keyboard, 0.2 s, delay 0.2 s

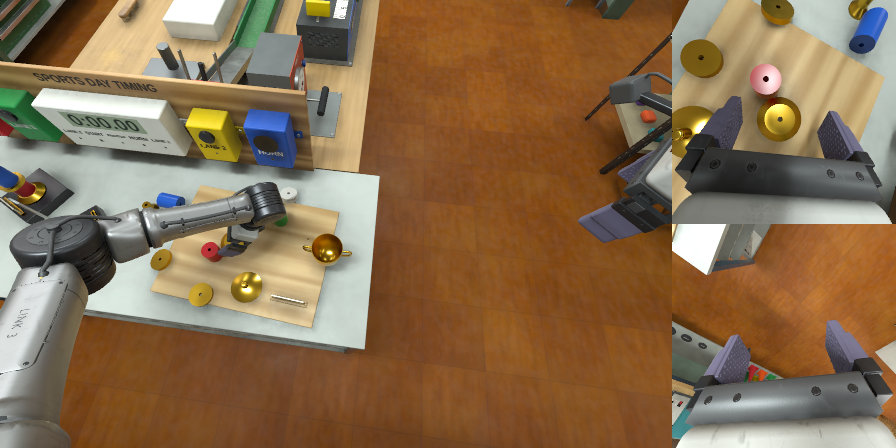R 357 330 184, -5 100 7, 74 -1 68, 94. L -267 688 294, -68 73 -7, -10 0 99, 94. Base. Camera 1625, 0 91 42, 100 0 0

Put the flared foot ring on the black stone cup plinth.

L> d1
